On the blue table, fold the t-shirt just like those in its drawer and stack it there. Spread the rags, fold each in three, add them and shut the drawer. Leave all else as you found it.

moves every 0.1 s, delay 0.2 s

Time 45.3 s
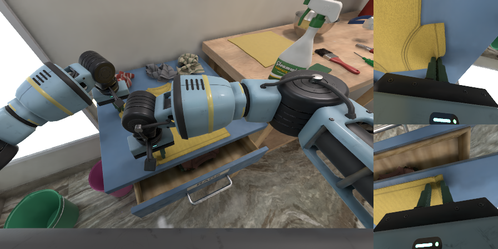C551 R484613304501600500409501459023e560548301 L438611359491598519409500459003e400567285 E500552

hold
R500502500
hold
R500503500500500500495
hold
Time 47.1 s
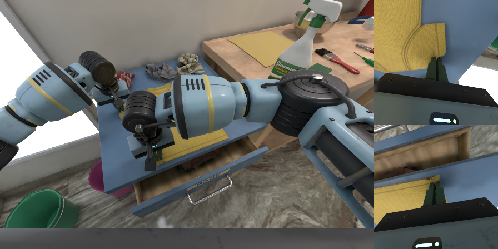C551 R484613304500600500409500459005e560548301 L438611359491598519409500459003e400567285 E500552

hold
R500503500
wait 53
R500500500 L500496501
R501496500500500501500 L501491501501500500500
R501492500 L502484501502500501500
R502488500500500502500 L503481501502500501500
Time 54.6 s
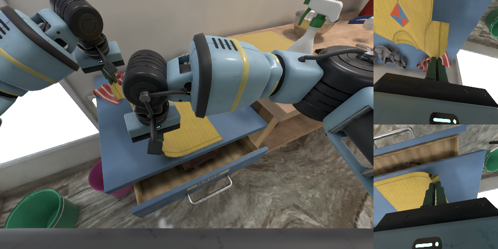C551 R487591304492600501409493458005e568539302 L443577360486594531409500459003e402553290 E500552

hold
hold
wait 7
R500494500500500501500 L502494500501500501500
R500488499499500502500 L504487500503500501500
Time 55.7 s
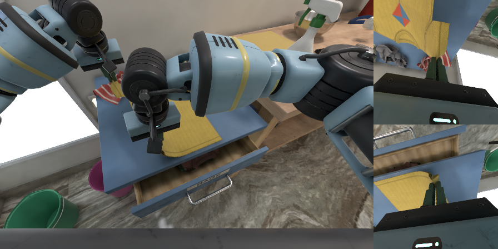C551 R487591304492600501409493458005e568538302 L443575360486594531409500459003e402552290 E500552

R499481499498500503500 L506480500504500502500e501486502
R498477499498500504500 L506475500504500502500e499478501
R498475498498500504500 L506472500505500502500e499474501
R498475497497500504500 L505473500505500502500e501476501
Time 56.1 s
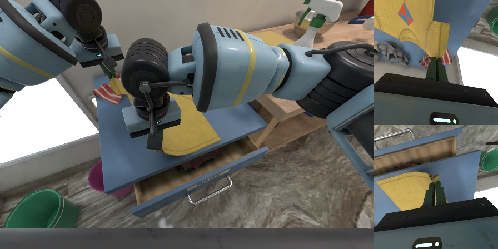C551 R486586303489599500410490458005e569537302 L445571360484593534409500458003e403549291 E500552

R498475498497500504500 L505473500505500502500e501480500
R497475498498500504500 L505473499505501502500e500480499
R497476497498500504500 L504474498505500503500e501477499
R497475496497500504500 L503473499505500503500e502479499
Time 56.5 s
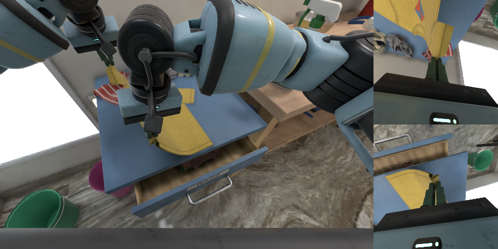C551 R485575303482598496410482459005e571532301 L447558360481589542409500459003e403537291 E500552

R497475497497499504500 L503473499505500502500
R496475497497499504500e500496500 L503474499505500502500e501479497
R496475497498500503500e499491499 L502473498505500502500e501477496
R497475496498500503500 L502472498504500502500e503480497
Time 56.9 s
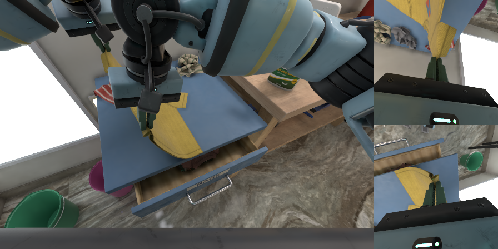C551 R484564301477597492412476459005e571530301 L449547360478585548409500459003e404529291 E500552

R496473495498500504500 L502472498505500502500e503482497
R495475496498500505500 L501474498505500502500e500480494
R495475496498500505500 L500474497505500502500e501482495
R495475494498500505500 L499473496505500502500e502484496
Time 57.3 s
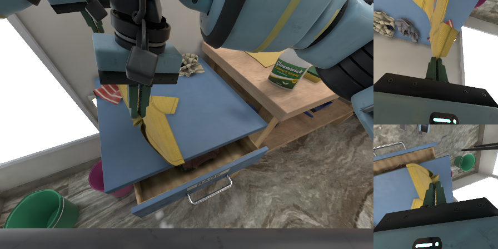C551 R483554300472596490413470460005e571525300 L449536359476581553409500459003e404522289 E500552

R494475494498500504500 L499474496505500503500
R493474494499500505500 L498473496505500503500
R493474493499500505500 L497473496505500502500
R494474493498500505500 L497473495505500502500
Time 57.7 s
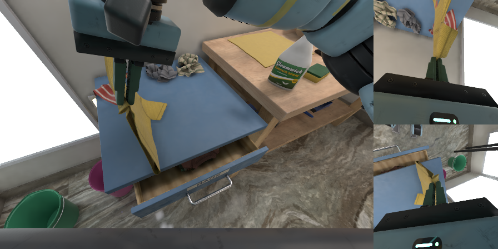C551 R480543298466593487416463461005e570522300 L449525357473576559409500458003e405515287 E500552

R493474492498500504500 L496473495505500503500
R492474492498500504500 L496473494505500503500
R492474491498500505500 L495474494505500502500
R493476492499500505500 L495474494505500502500e498487492
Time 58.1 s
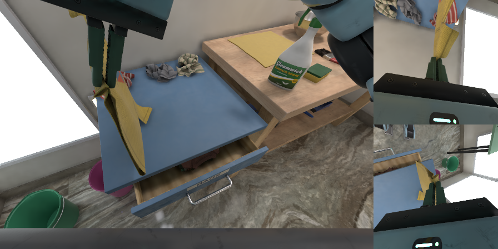C551 R477532295459590485418457462005e568518298 L448513355471570565409500459003e405510285 E500552

R494482493499500503500 L496479495503500502500
R496489496499500502500 L497486497502500501500
R498494499 L498494499
L499498500501500500500
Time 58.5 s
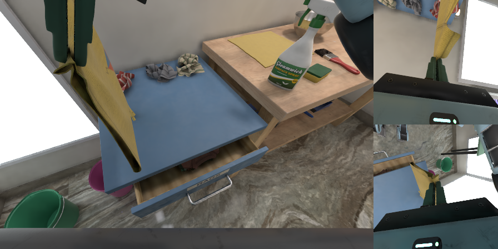C551 R474522291454587483421451463005e566514297 L446503353468565569409500458003e405505283 E500552

hold
hold
hold
hold
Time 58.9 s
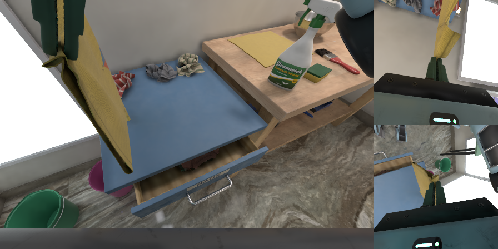C551 R474521291453587483421450463005e565513297 L445501352468564570409500459003e405505282 E500552

hold
hold
hold
hold
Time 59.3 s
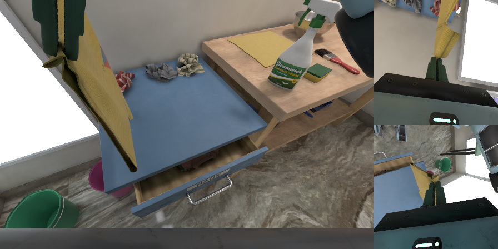C551 R474521291453587483421450463005e565513297 L446501352468564570409500459003e404505282 E500552

hold
hold
hold
hold
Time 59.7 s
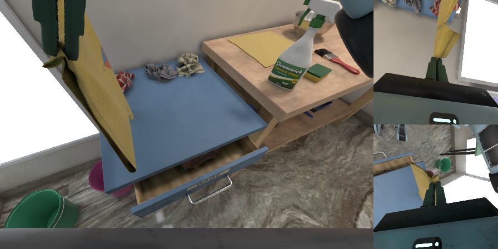C551 R474521291453587483421450463005e565513297 L445501352468564570409500459003e404505282 E500552

hold
hold
hold
hold
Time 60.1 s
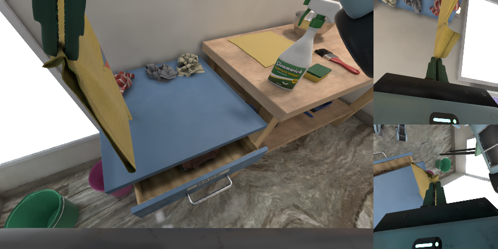C551 R474521291453587483421450463005e565513297 L445501352468564570409500459003e404505282 E500552

hold
hold
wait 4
R503501502499500498500 L504494501
R508503506499499496500 L509490503
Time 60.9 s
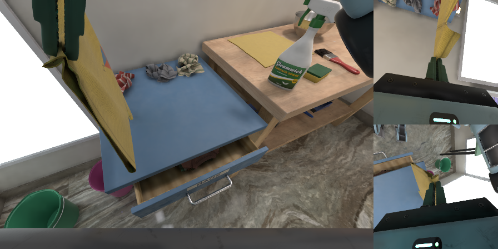C551 R474521291453587483421450463005e565513297 L445501352468564570409500459003e404505282 E500552

R515506508500499495500 L516497506
R520509509500500495500 L520509509
R522512509500500495500 L522518511
R522514509501500495500 L521520511499501499500
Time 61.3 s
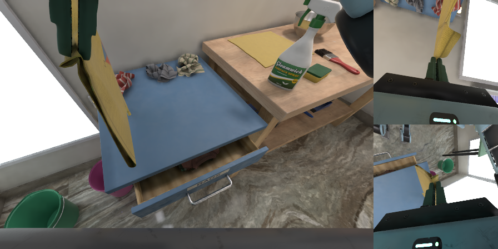C551 R478523293458589482419455463005e568514297 L450500354468564570409500458003e410504285 E500552

R521516509502499495500 L520521511499501498500
R521518509502500496500 L520521510498501497500e511507508
R520520509502500496500 L520522509498501497500e510507507
R520521509501500496500e518508501 L520522508498501497500e511508508
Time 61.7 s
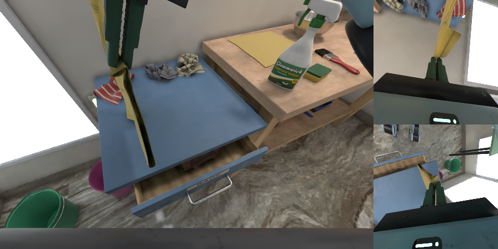C551 R488529297465592483416461462005e574517298 L459508359470566569409501459003e415507289 E500552

R519522509501500496500 L519522508498501497500e510510508
R519522508502500496500 L520522509498501496500e511510508
R520522508502500497500 L520523509498502497500
R520521509501500497500 L520522508499502497500
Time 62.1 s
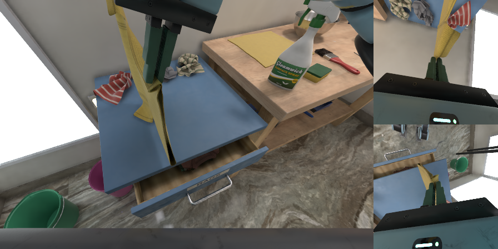C551 R496538301470594486414467461005e582521299 L468518363474569567408504460003e420511292 E500552

R520521509 L520521509499502498500
R519521509501500498500 L520522509498503498500
R520520509501500498500 L520522509498503498500
R520520509501500498500 L519521508498503498500
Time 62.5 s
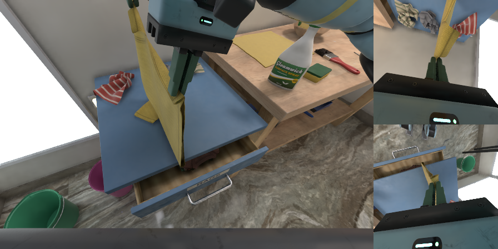C551 R505547305473595487413470461005e589527298 L476527366479572566407507463003e426516296 E500552

R520521509501500498500 L519521509498503498500
R519521509 L520522509
R520521509501500498500 L520522509499502499500e514507504
R520521509 L520522508498503498500
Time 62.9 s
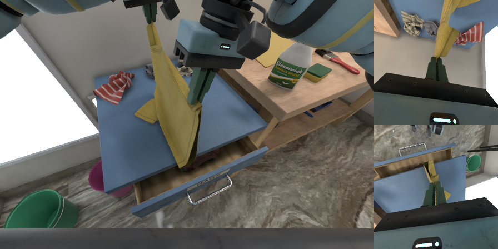C551 R512555308475596488412473460005e595531298 L484535370483574565406508466003e430519298 E500552

R520521509501500498500 L520521508498503498500
R519521509 L520522509498503498500
R520521509501500498500 L520521509499503498500
R520521509 L519521509499503498500
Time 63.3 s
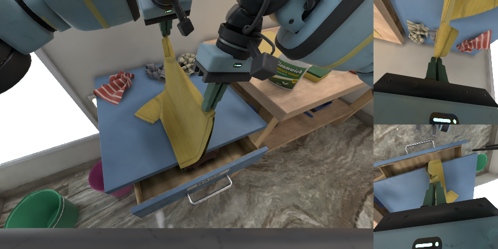C551 R522565312478597490412476460005e604538295 L493546374487577563405509470003e438525300 E500552

R520522509501500498500 L520522509498503498500
R520522509e516507492 L520522509498503498500
R520522509501500498500 L519521508498503498500
R520521509 L519521508499503498500
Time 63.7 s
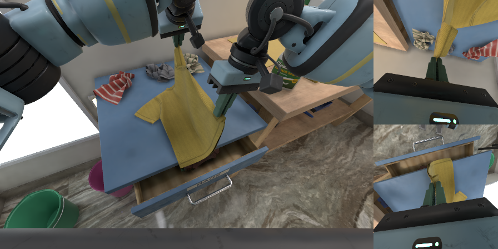C551 R530575316480598491411478459005e610543292 L502555378492579561404511473003e446530301 E500552

R519521509501500498500 L520521509499503498500
R520522510 L520522509498503499500
R520522510501500498500 L520522508498502499500
R520521509 L519520508499502498500
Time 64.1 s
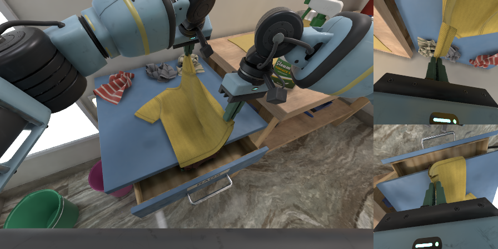C551 R539584320483598492411481459005e615546289 L510564382497580559404513477003e455534301 E500552

R515517507 L515516506499502498500
R510512504500500499500 L510511505
R505506502 L505505502500501500500
hold
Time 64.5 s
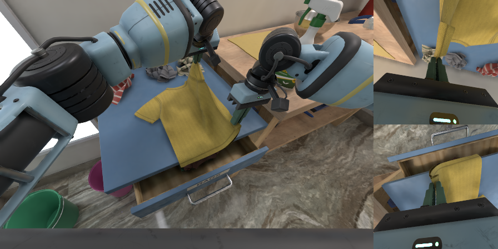C551 R546592323484598492411482459005e618550286 L517572385500582557403515479003e463538300 E500552

L500500500
hold
hold
hold
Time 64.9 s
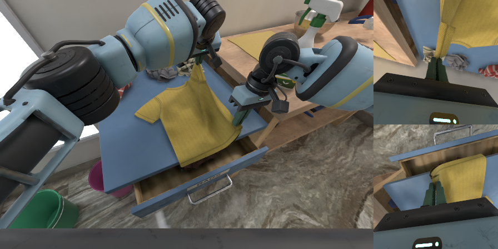C551 R547593324485599492410483459005e619550286 L518573385500582558403515480003e464538300 E500552

R500500500
hold
R501501500
R504504502501500498500 L503503501500500499500
R508507504502500496500 L506506503501501498500
R511511505503500494500 L509510504501501497500
R512514505504500492500 L508512504501501496500e502504499
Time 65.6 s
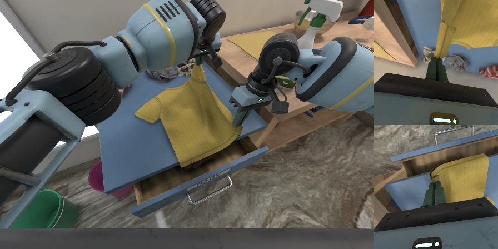C551 R548594324487599494410486459005e619550286 L520574386502582558403516480003e465539299 E500552

R510514504504500491500 L506512503502501496500
R507511504504500492500 L503512502502501496500
R503509502504500492500 L499514499500501495500
R500508500504500492500 L495513498499501495500
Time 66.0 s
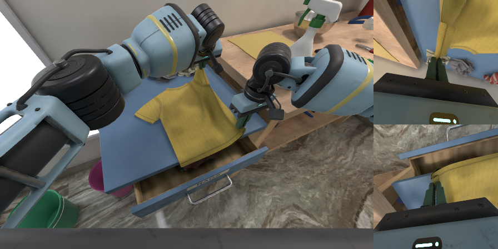C551 R552600326498600498409497458005e619550286 L522579387506580559404521482003e465541299 E500552

R498506499504500492500 L490512496499501495500
R497505499503500493500 L487512494499500495500
R496505499503500493500 L485512493499500495500
R496505498503500492500 L485513493499501495500
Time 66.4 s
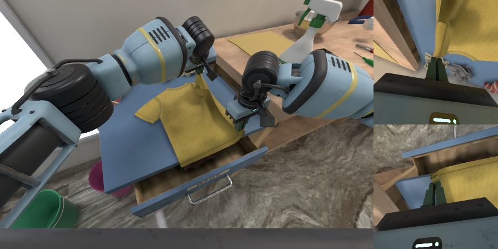C551 R553603326509599504410510458005e616551288 L519584386513580559405528483003e458545301 E500552

R496505498503500493500 L486513494499501495500
R496505498503500494500 L488513495498500495500
R497505498503500494500 L490513495498500496500
R496504498503500494500 L490514495498500496500
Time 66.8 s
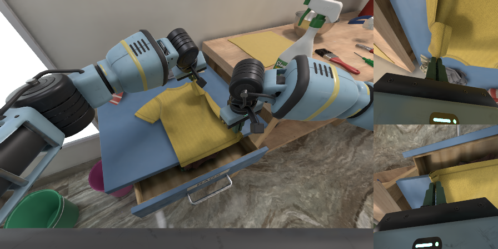C551 R551605326521597509411523459004e611551291 L513591383519580557408535482003e443552302 E500552

R496504498502500494500e490496506 L489514496498500496500e483507498
R495504498502500495500e490493506 L489515495498500496500
R496503498503500495500e489491506 L490514495498500496500
R496503498503500495500e488491506 L490515495498500496500
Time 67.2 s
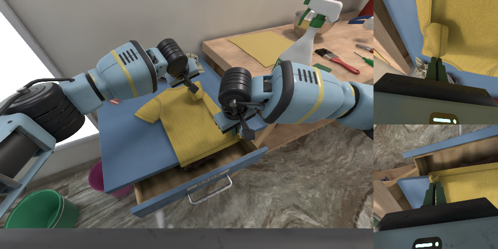C551 R549607325529595513414531460004e606549293 L508597381524580555410540481003e436555301 E500552

R496503499502500495500e487492506 L491514496498500495500
R496503498502500495500e489494505 L491514496498500496500
R497502498502500496500e490494504 L493512497499500497500
R498502499501500497500 L495508498499500498500
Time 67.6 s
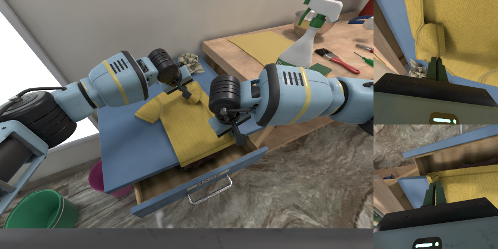C551 R547608324536592516416539462004e601546296 L504603379529580552413545480003e430560299 E500552

R499501500e495495502 L498504499
R500501500500500499500
R500499500
hold
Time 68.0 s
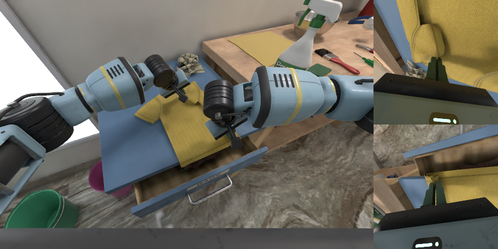C551 R547609324539591517418542462004e599544297 L503605378530580552413546480003e429561298 E500552

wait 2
L499500500
R498500499 L498501499
R497500498 L497503499
R496500498 L497504499
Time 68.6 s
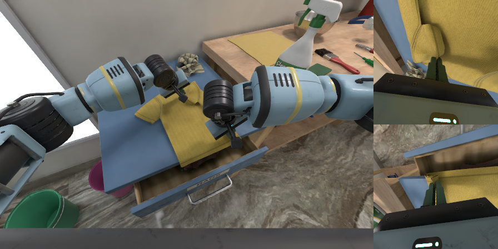C551 R547609324539591517418542462004e599544297 L503605378530580552413546480003e429561298 E500552

R496500499 L497503499
L499502499
hold
hold
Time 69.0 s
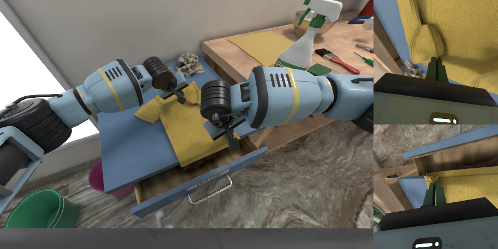C551 R545609323539591517418543462004e598544297 L501607378530580552413546480003e427562298 E500552

hold
R500500500500500500519 L499500500500500500521
hold
L500500500
hold
